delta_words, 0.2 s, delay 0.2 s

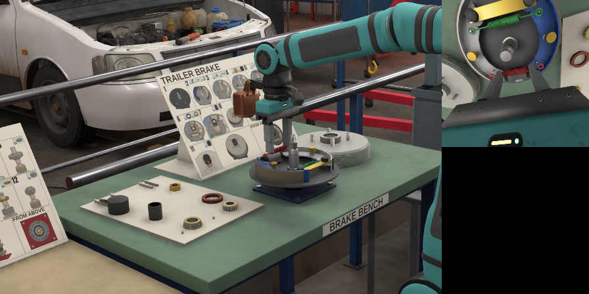R 116 558 1766, 0 100 0, -71 0 -71, 55. Camera 1466, -2 30 95, 100 5 0

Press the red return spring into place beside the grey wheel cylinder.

R right 2 down 7 tipaway 0 close 10
